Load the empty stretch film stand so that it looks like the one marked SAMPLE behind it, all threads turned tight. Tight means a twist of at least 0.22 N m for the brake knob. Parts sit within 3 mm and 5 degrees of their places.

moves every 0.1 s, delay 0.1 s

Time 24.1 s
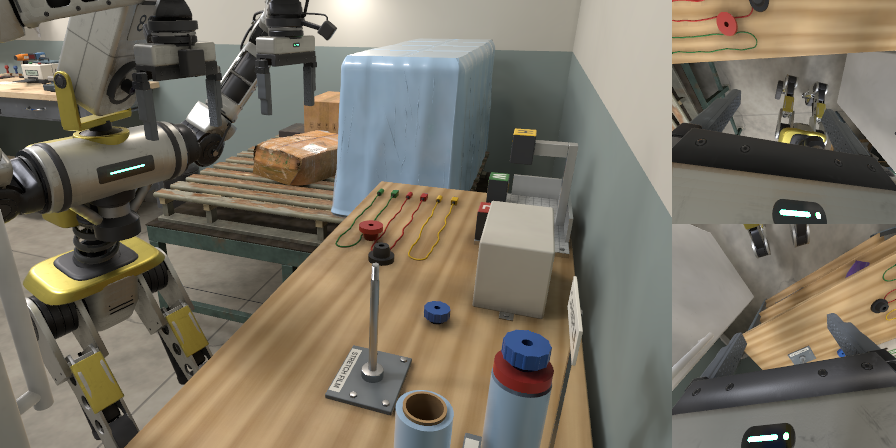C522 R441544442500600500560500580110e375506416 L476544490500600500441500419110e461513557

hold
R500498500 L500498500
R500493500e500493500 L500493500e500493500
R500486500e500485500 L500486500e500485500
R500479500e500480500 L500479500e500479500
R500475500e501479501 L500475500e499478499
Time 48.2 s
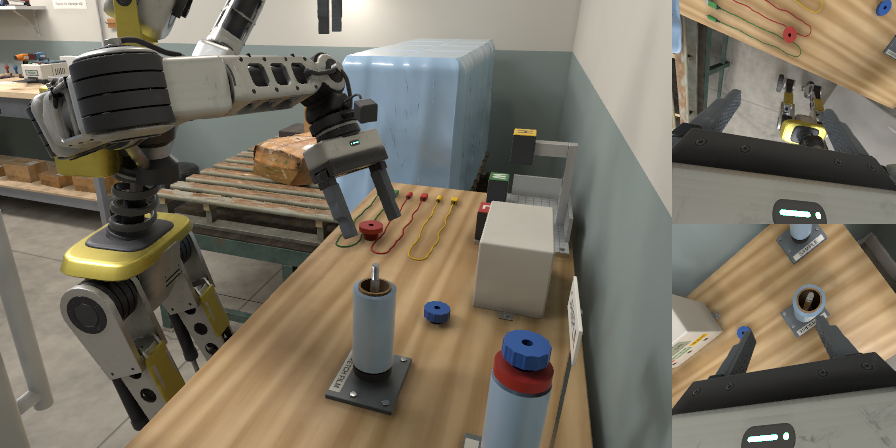C522 R513571416539586467436500423082e453518376 L496510522500600500481500402110e454480576

R501510565499479498500e528500528
R501511565499479498500e528501531
R500512565499478498500e526503531
R501514564500478498500e525507534
R502517563500478497500e523509535
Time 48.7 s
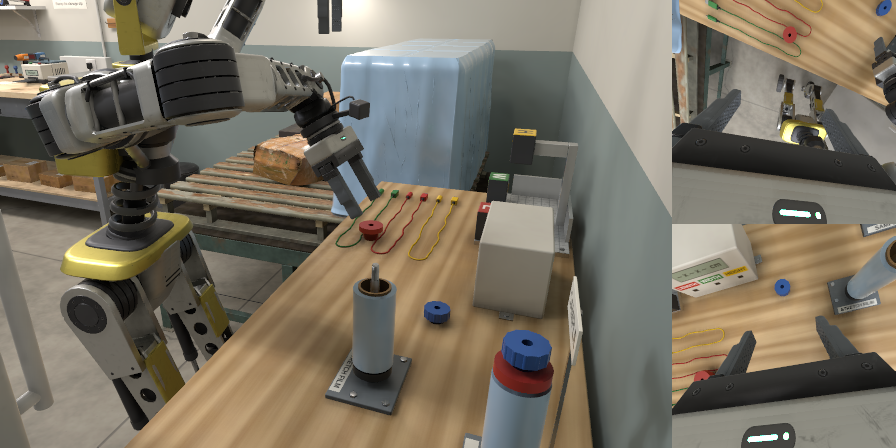C522 R512578454553584486474500403082e467519393 L496510522500600500481500402110e454480576

R504520562500478496500e521511536
R505524561500478496503
R506528559500477495500
R506531558500477495500
R506532557501477495500
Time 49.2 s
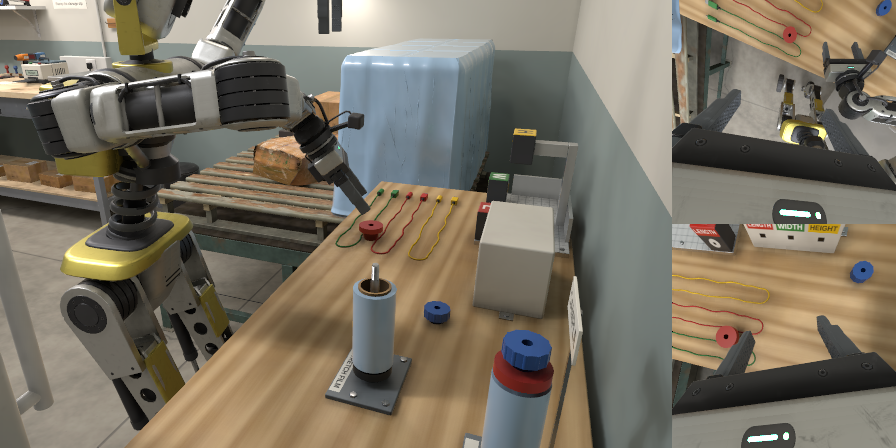C522 R513590484560580507511500401085e476528413 L496511522500600500481500402110e454480576

R506532556502478494500
R506530552502479494500
R505526546502481495500
R504520533502486497500
R503513520501492498500
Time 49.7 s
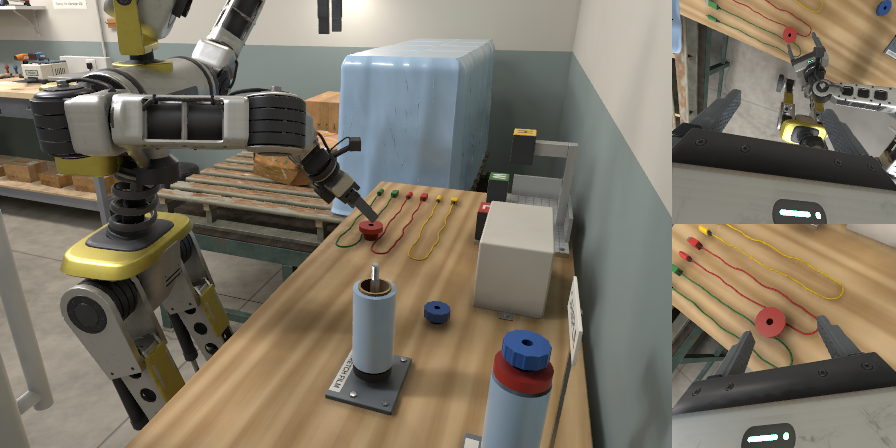C522 R514605512560574532547500412085e478540428 L496511522500600500481500402110e454480576

R502506509501496499500
hold
hold
hold
hold
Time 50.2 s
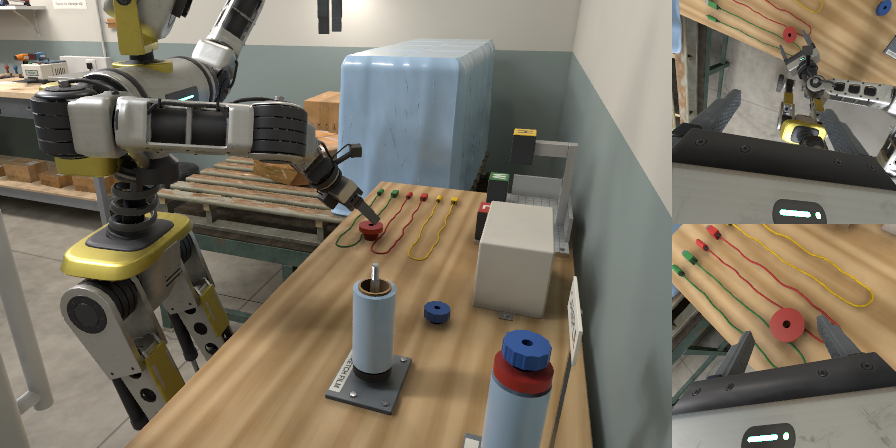C522 R515608516558573536552500415085e478541429 L496511522500600500481500402110e454480576

hold
R505505502500500500496
R510511504499501500492
R511514505
R510513505
R507512503
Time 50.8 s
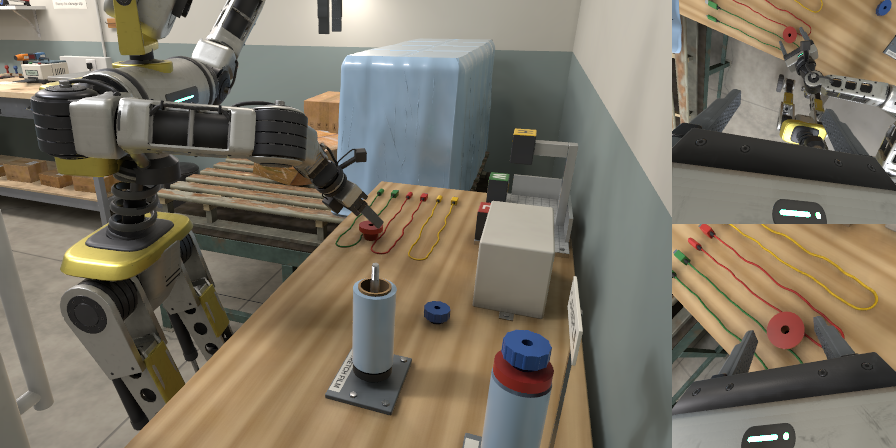C522 R519612517559573535551500414077e478545433 L496511523500600500481500402110e454480576

R504510502
R501507501
hold
hold
R500499500500500500462
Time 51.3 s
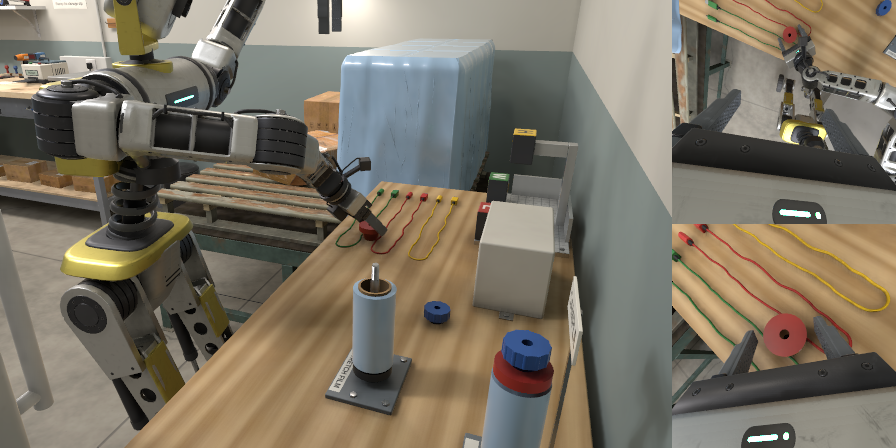C522 R520616518559573535551500414077e477547434 L496511522500600500481500402110e454480576

hold
R501500500
hold
hold
hold
